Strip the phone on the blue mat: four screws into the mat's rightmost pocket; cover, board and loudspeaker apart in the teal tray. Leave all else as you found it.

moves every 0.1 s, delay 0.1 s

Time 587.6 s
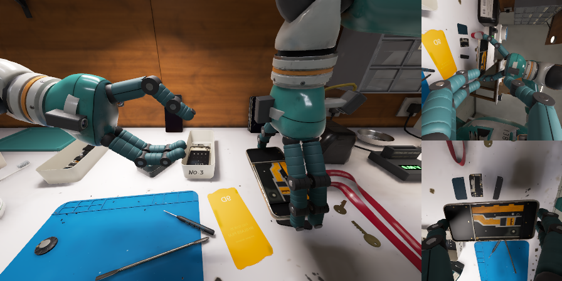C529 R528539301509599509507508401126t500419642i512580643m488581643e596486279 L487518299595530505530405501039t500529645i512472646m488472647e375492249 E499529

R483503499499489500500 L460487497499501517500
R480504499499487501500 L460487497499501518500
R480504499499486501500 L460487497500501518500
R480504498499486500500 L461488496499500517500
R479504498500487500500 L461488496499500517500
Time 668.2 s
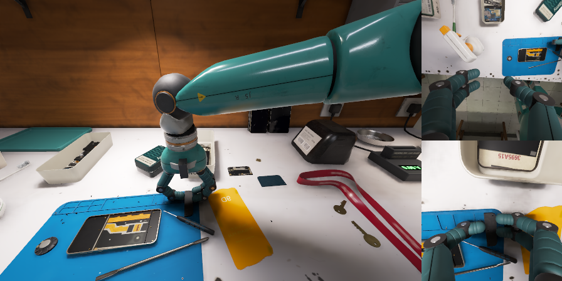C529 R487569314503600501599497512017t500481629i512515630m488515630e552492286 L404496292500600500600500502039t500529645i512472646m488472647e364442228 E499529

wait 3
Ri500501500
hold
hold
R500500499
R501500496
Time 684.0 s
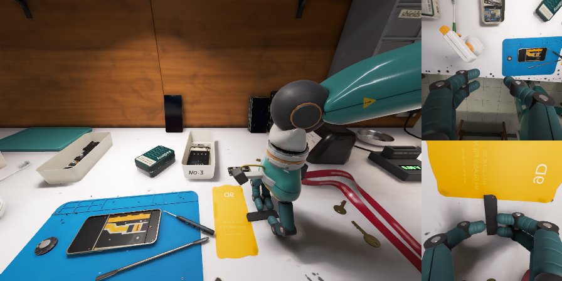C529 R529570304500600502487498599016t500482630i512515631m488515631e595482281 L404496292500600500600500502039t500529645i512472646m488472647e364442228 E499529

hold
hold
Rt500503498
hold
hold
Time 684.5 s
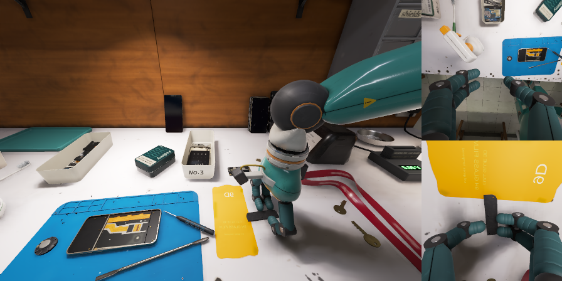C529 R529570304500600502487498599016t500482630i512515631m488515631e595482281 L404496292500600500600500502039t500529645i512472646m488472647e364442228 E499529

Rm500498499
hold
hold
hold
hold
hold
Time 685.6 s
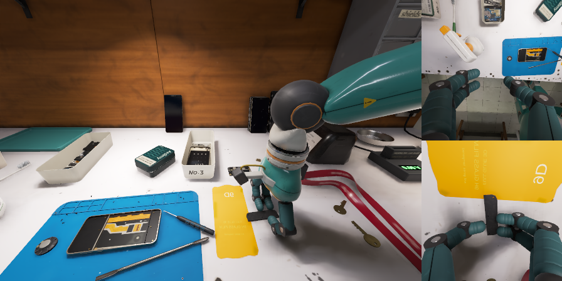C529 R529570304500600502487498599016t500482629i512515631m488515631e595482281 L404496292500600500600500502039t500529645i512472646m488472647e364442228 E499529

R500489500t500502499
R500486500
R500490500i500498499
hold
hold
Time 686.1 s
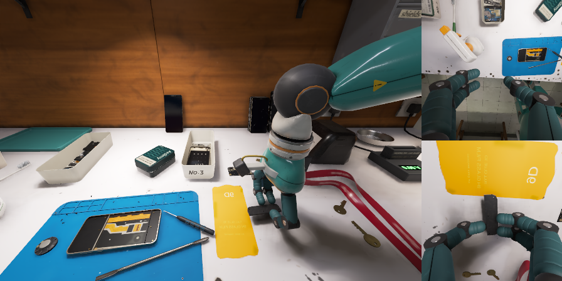C529 R529565304500600502487498599016t500482629i512515631m488515631e596479281 L404496292500600500600500502039t500529645i512472646m488472647e364442228 E499529

hold
hold
hold
hold
hold
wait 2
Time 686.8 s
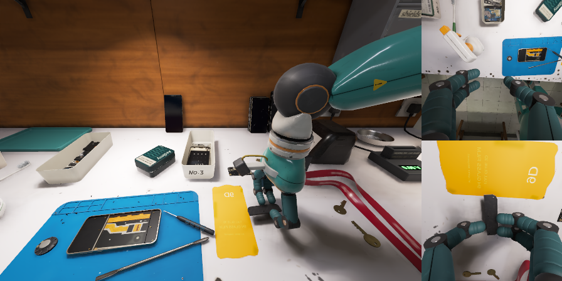C529 R529565304500600502487498599016t500482629i512515631m488515631e596479281 L404496292500600500600500502039t500529645i512472646m488472647e364442228 E499529

hold
hold
hold
hold
hold
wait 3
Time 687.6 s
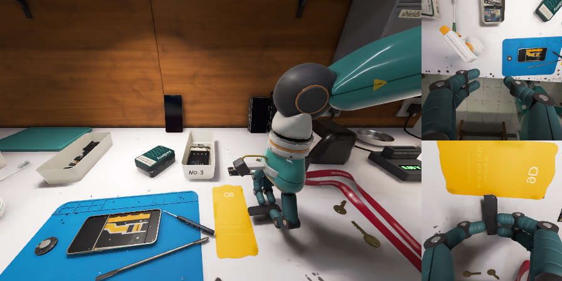C529 R529565304500600502487498599016t500482629i512515631m488515631e596479281 L404496292500600500600500502039t500529645i512472646m488472647e364442228 E499529

hold
hold
hold
hold
hold
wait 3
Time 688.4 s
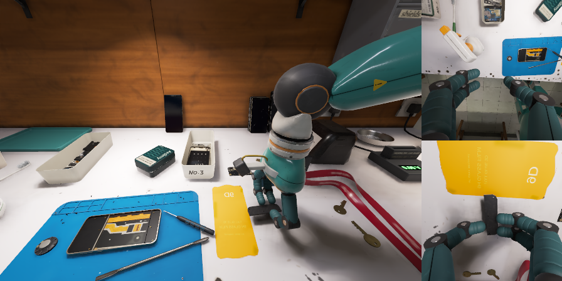C529 R529565304500600502487498599016t500482629i512515631m488515631e596479281 L404496292500600500600500502039t500529645i512472646m488472647e364442228 E499529

hold
hold
hold
R493497502500512500500
R485495504500525500500
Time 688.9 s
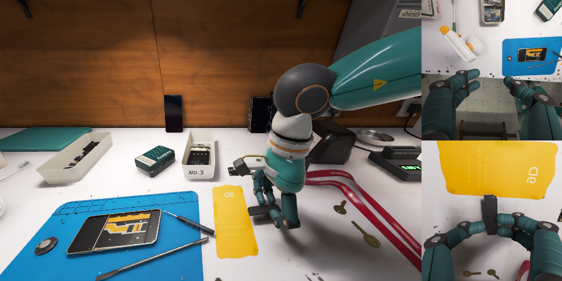C529 R529565304500600502489498599016t500482629i512515631m488515631e596479281 L404496292500600500600500502039t500529645i512472646m488472647e364442228 E499529

R479494506500530500500
R476495506500530500500
R474495507500530500500
R472496508500530500500
R471496508500529500500
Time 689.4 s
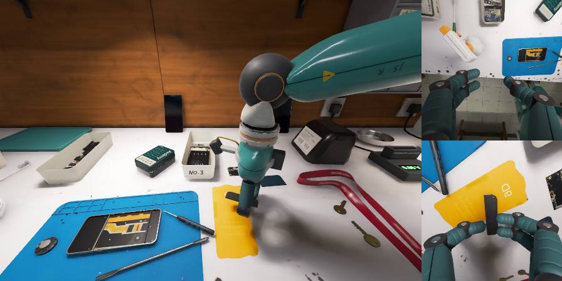C529 R517562307501600501543498590016t500482629i512515631m488515631e587483284 L404496292500600500600500502039t500529645i512472646m488472647e364442228 E499529

R470497508500529500500
R470498508500530500500
R471499507500530500500
R473499507501530500500
R476500507501530500500
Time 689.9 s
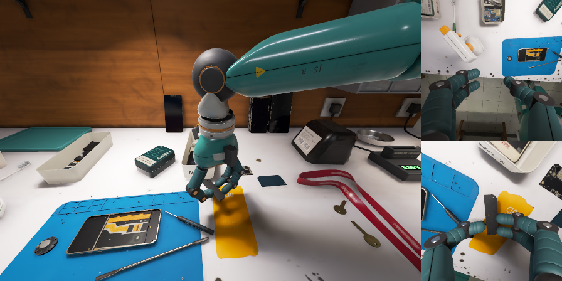C529 R501561311502600500585498553016t500482629i512515631m488515631e571486287 L404496292500600500600500502039t500529645i512472646m488472647e364442228 E499529

R479502506500530500500
R483503505500527500500
R490502502501517500500
hold
R500500500
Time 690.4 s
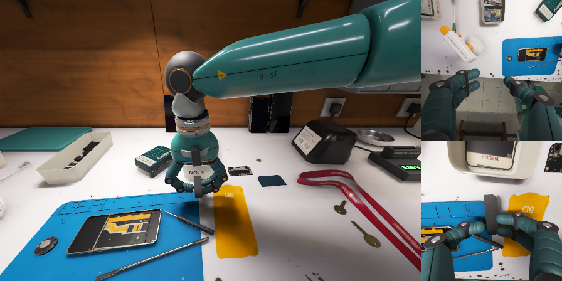C529 R492562313502600500599498513016t500482629i512515631m488515631e560489287 L404496292500600500600500502039t500529645i512472646m488472647e364442228 E499529

hold
hold
hold
hold
hold
hold
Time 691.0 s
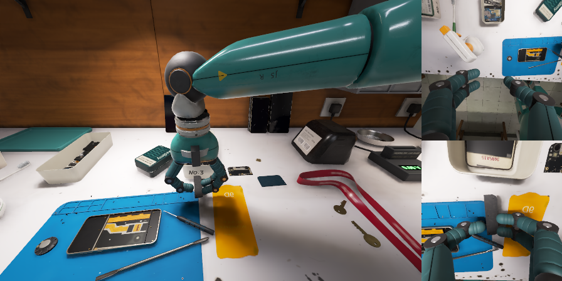C529 R492562313502600500599498513016t500482629i512515631m488515631e560489287 L404496292500600500600500502039t500529645i512472646m488472647e364442228 E499529

hold
hold
hold
hold
hold
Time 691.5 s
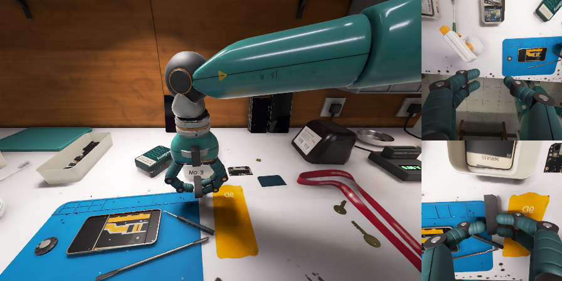C529 R492562313502600500599498513016t500482629i512515631m488515631e560489287 L404496292500600500600500502039t500529645i512472646m488472647e364442228 E499529

hold
hold
hold
hold
hold
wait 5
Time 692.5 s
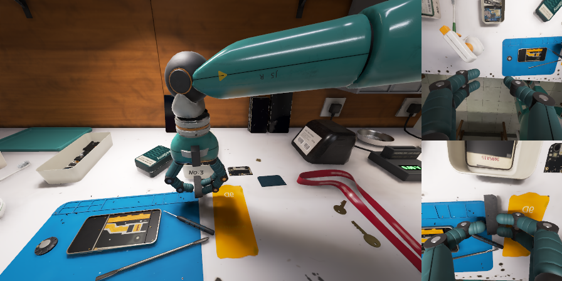C529 R492562313502600500599498513016t500482629i512515631m488515631e560489287 L404496292500600500600500502039t500529645i512472646m488472647e364442228 E499529

hold
hold
hold
hold
hold
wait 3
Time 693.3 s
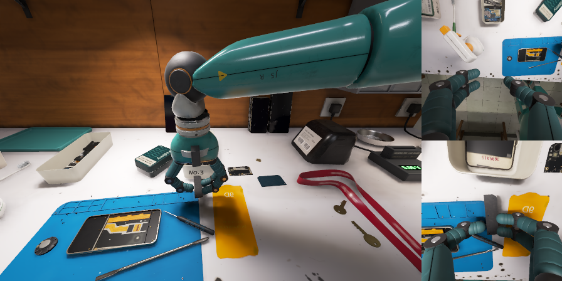C529 R492562313502600500599498513016t500482629i512515631m488515631e560489287 L404496292500600500600500502039t500529645i512472646m488472647e364442228 E499529

hold
hold
hold
hold
hold
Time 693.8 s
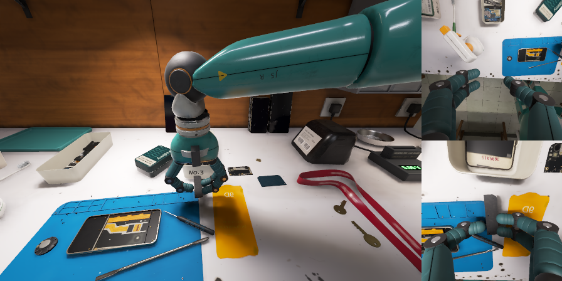C529 R492562313502600500599498513016t500482629i512515631m488515631e560489287 L404496292500600500600500502039t500529645i512472646m488472647e364442228 E499529

hold
hold
hold
hold
hold
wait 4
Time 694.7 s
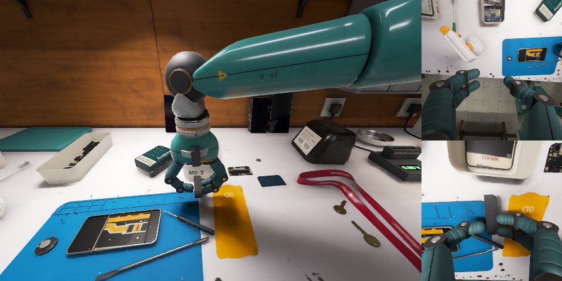C529 R492562313502600500599498513016t500482629i512515631m488515631e560489287 L404496292500600500600500502039t500529645i512472646m488472647e364442228 E499529

hold
hold
R495506504
R489511507
R487513508
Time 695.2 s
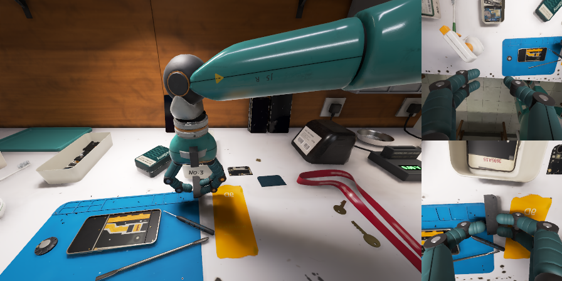C529 R491563314502600500599498513016t500482629i512515631m488515631e559489287 L404496292500600500600500502039t500529645i512472646m488472647e364442228 E499529

R488512508
R493508505
hold
hold
hold
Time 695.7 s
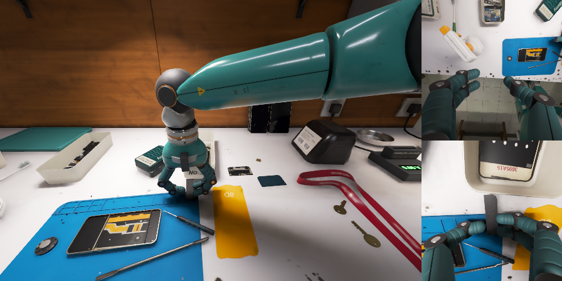C529 R487567317502600500599498513016t500482629i512515631m488515631e552491286 L404496292500600500600500502039t500529645i512472646m488472647e364442228 E499529

hold
R500501500
R500502500
R500503500
R500503500t500501500
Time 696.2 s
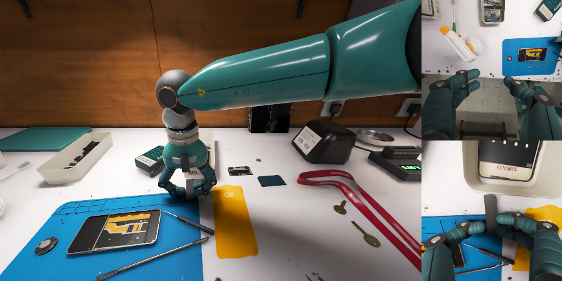C529 R487568317502600500599498513016t500482629i512515631m488515631e552492286 L404496292500600500600500502039t500529645i512472646m488472647e364442228 E499529

R500502500
R500501500i500498499
Rt500503499i500497499m500498499
hold
Ri500498499
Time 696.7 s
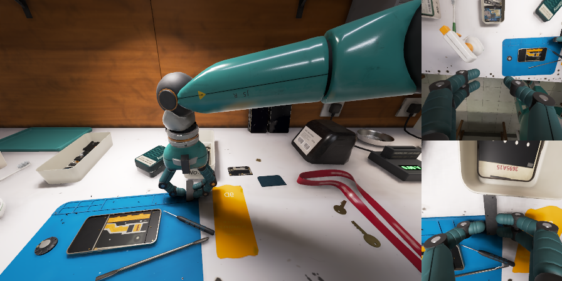C529 R487569317502600500599498513016t500481630i512514631m488514631e552492286 L404496292500600500600500502039t500529645i512472646m488472647e364442228 E499529

Rt500502499m500498500
Rt500500499i500501500m500500499
Rt500498500i500504500m500504500
Rt500495500i500507500m500507500
Rt500494501i500508501m500508501
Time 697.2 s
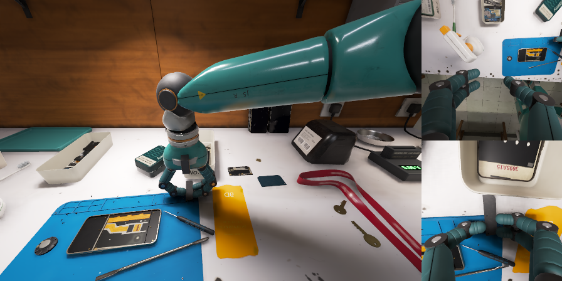C529 R487569317502600500599498513015t500482629i512515630m488515630e552492286 L404496292500600500600500502039t500529645i512472646m488472647e364442228 E499529

Rt500496500
Ri500503500
hold
hold
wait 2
R500500502
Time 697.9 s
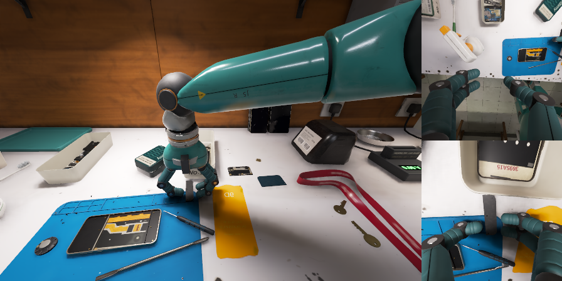C529 R487569317502600500599498513027t500477629i512522630m488521631e552492286 L404496292500600500600500502039t500529645i512472646m488472647e364442228 E499529

R499500506
R498500508
R499500507
R499500505
hold
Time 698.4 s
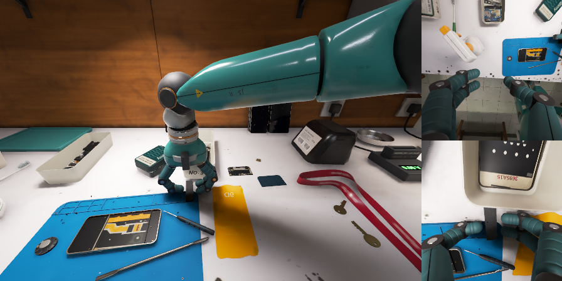C529 R487569320502600500599498513027t500477629i512522630m488521631e550492286 L404496292500600500600500502039t500529645i512472646m488472647e364442228 E499529

hold
Rt500503500i500499500m500498500
Rt500506500i500495500m500495500
Rm500495500
Ri500495500m500495500
Rt500502500i500495500m500495500
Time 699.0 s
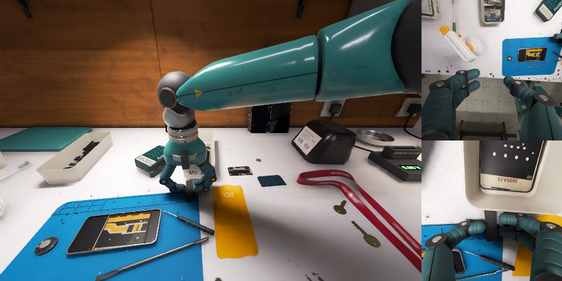C529 R486569320502600500599498513018t500483629i512518630m488517631e549492286 L404496292500600500600500502039t500529645i512472646m488472647e364442228 E499529

Rt500502500i500495500m500495500
Rt500502500i500495500m500495500
Rt500503500i500495500m500495500
Rt500500499i500499499m500499499
Rt500502498i500499498m500498498
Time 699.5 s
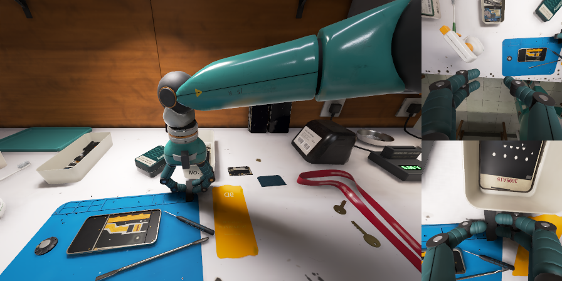C529 R486569320502600500599498513012t500484630i512513631m488513632e549492286 L404496292500600500600500502039t500529645i512472646m488472647e364442228 E499529

hold
Rt500504498i500497499m500497499
hold
hold
hold
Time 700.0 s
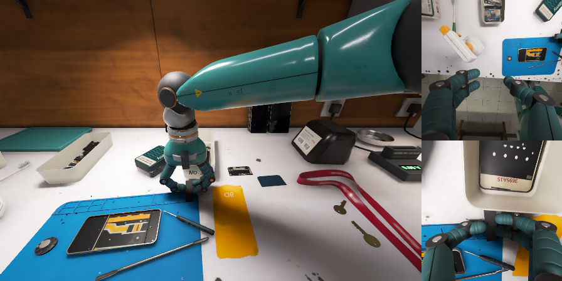C529 R486569320502600500599498513012t500483630i512513631m488513631e549492286 L404496292500600500600500502039t500529645i512472646m488472647e364442228 E499529

hold
R500497500
R501494499
R508491493
R514490486
R518490483
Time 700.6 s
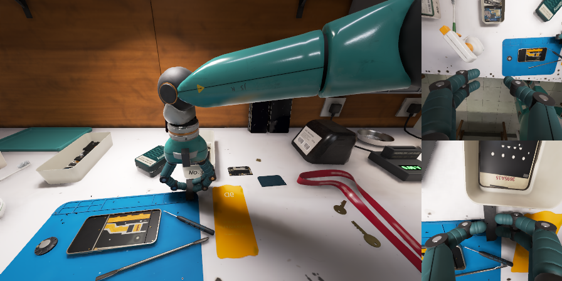C529 R488566319502600500599498513012t500483630i512513631m488513631e552491286 L404496292500600500600499502039t500529645i512472646m488472647e364442228 E499529

R517490484
R510494490499500500500
R503498497
hold
hold
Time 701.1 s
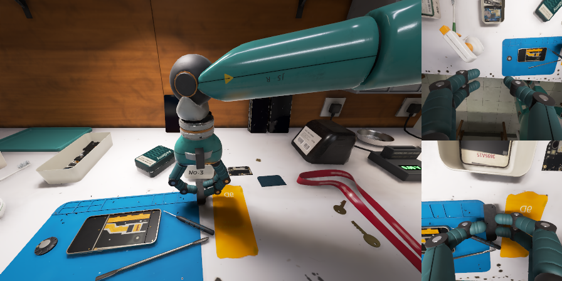C529 R494562313502600500599498513012t500483630i512513631m488513631e562489287 L404496292500600500600500502039t500529645i512472646m488472647e364442228 E499529

hold
Lt500507503i500493502m500493502
Lt500519505i500479504m500479504
Lt500537502i500464502m500466502
Lt500536498i500463498m500465498
